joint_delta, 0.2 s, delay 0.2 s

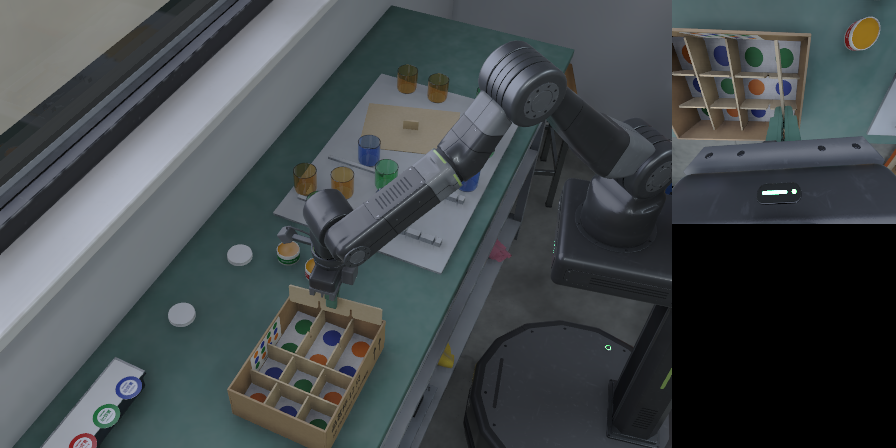R joints -42 56 62 0 62 45, 569 371 959, 0 -1 -100, -5 -100 1, 2. Torso joints 535. Base. Camera 310 1194 2066, 20 -66 -72, -96 -28 -1

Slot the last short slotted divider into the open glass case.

R489538430503532576498 B500500500
